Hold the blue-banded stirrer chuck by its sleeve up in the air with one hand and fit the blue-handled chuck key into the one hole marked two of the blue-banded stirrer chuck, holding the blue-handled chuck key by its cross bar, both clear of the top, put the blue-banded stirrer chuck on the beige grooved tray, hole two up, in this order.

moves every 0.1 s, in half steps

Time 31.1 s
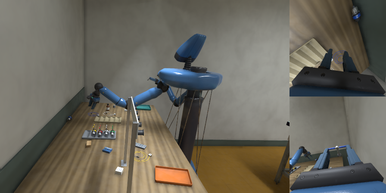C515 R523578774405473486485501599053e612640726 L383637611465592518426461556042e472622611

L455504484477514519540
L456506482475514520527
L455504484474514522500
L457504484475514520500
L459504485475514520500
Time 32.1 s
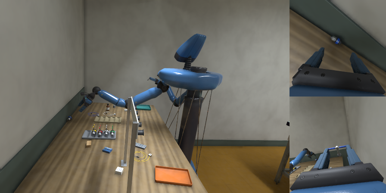C515 R523578774405473486485501599053e612640726 L359639602435576490459476588084e472622615

L462500487475514520500
L462498487475514520500
L462498487473514519500
L462498487473512519500
L468496489478510517500
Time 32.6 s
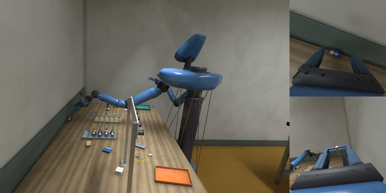C515 R523578774405473486485501599053e612640726 L348639598422560483474494596084e472622616

L478496491484508513500
L488498493491506507500
L495500496497502503500
hold
hold
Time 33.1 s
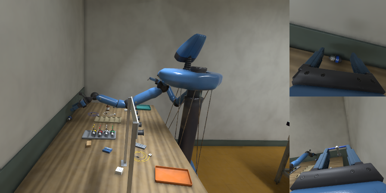C515 R523578774405473486485501599053e612640726 L344639597417553481478500598084e471621615

hold
R500504500 L500502500
R500516500e500516500 L500516500e500518500
R500532500e499534502 L502532501e500536500
R500544500e500544500 L502546501e502546501
R500550500e502546496 L500550500e502544501
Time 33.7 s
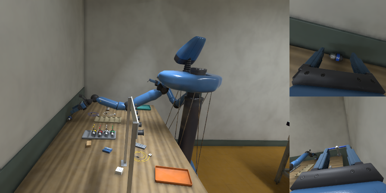C515 R523585774405474486485501599053e612646726 L345645597417553481478500598084e472628615

R501548498e502544496 L500548500e500542500
R501540498e500540500 L500540500e500540500
R500536500e499538502 L500536500e500540500
R500530500e498536504 L500530500e498538499
Re498524506 L500514500e498526499
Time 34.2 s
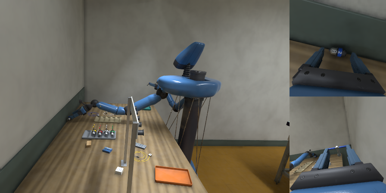C515 R523597774405473486485501599053e612657726 L345657597417553481478500598084e472639615

hold
R503498499
hold
hold
L496506498
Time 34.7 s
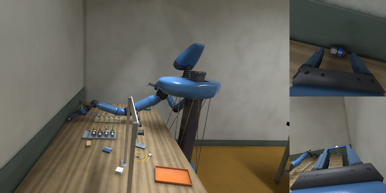C515 R523597774405473486485501599053e612658726 L345657597417553481478500598084e471640615

L491508496
R500500500 L487512495500502500500
L483518495
L481518494499502502500
L483516495
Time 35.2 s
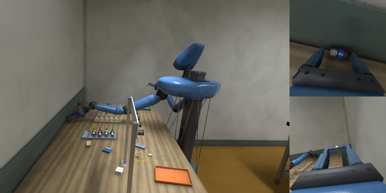C515 R523597774405473486485501599053e612658726 L340662596417553482479500598084e469635614

L486512497500502500500
L490510498
L494506500
L496504500
hold
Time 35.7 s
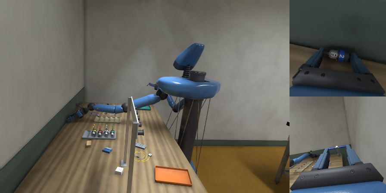C515 R523597774405473486485501599053e612658726 L338664596417553483480500598084e466630614

hold
hold
L500500500500500500468
hold
hold
hold
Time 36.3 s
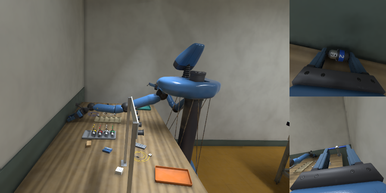C515 R523597774405473486485501599053e612658726 L338664596417553483480500598068e466630614

hold
hold
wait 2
L504496500
L508492501
L514484502500498500500
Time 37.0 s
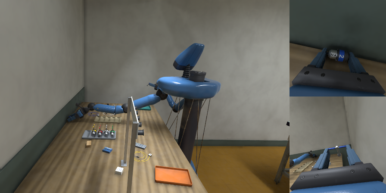C515 R523597774405474486485501599053e612658726 L339664596417553483480500598068e467632614

L520476504
L524476505499498502500
L524476505499496502500
L522478505
L519480506500498500500
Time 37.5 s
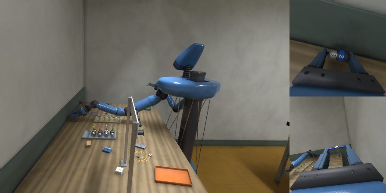C515 R523597774405474486485501599053e612658726 L345658597417553481477500597068e472641616

L514486503
L506490500
hold
hold
hold
L502496501
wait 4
L503496499
hold
